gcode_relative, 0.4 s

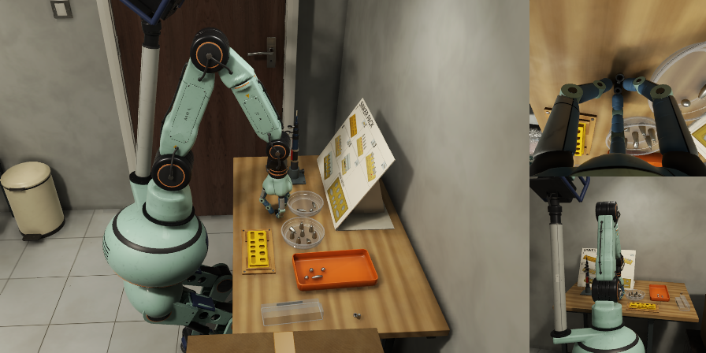R 268 -94 15, 0 0 -100, 83 -56 0, 19, tips 0 -18 146, 15 9 147, -15 9 146. Base. Camera -214 -1216 987, 30 77 -56, 93 -36 0

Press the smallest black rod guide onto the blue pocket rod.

G91 G1 X0.0 Y0.0 Z-1.9 A0.0 B0.0 C0.0 S0.0
M100 (thumb) 0.0 3.8 0.0
M100 (index) -3.1 -1.2 -0.1
M100 (middle) 3.2 -1.8 0.0
